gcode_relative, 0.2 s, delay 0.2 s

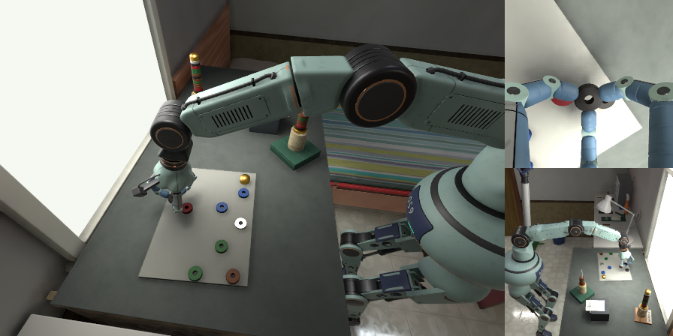R 708 149 42, 19 4 -98, 56 -82 8, 26, tips 0 -21 132, 18 10 132, -18 11 132. Base. Camera 445 460 573, 12 -66 -74, -97 -24 5

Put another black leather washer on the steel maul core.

G91 G1 X-26.4 Y-28.2 Z28.7 A0.0 B0.1 C-1.3 S11.4
